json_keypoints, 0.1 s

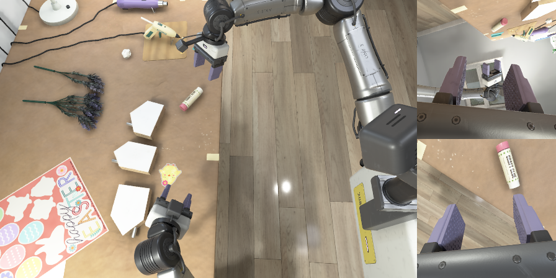R 538 -429 941, 25 29 -92, 67 -74 -6, 64. L 596 -28 928, -5 -83 -55, 89 -29 36, 50. Camera 444 143 1676, 9 -41 -91, -100 -5 -8
{"right": {"points": [508.3, -464.4, 1052.1, 509.9, -398.2, 943.6, 566.0, -460.6, 938.9]}, "left": {"points": [602.0, 72.2, 994.3, 627.0, -38.1, 941.0, 565.4, -17.9, 915.8]}}

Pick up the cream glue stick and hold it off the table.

{"right": {"points": [549.3, -478.4, 1026.5, 552.2, -408.6, 920.3, 612.5, -467.0, 916.8]}, "left": {"points": [615.3, 64.3, 989.9, 638.5, -52.4, 951.8, 581.6, -31.8, 917.5]}}
